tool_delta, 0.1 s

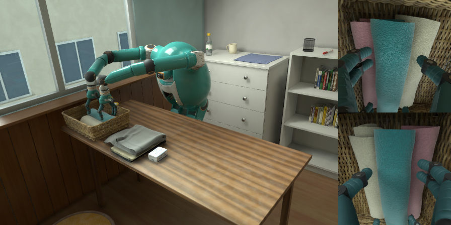R -552 707 1738, -2 100 -1, 66 3 75, 77, tips 0 -48 145, 12 46 147, -12 46 147. L -441 708 1627, -2 100 -2, -66 -3 -75, 76, tips 0 47 146, 12 -46 147, -12 -46 147. Base. Camera 1557, -2 40 92, 100 6 0

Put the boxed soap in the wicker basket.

R499500479500500500501t500500500i500500500m500500500 L500500479500500500501t500500500i500499500m500499500 B500500500
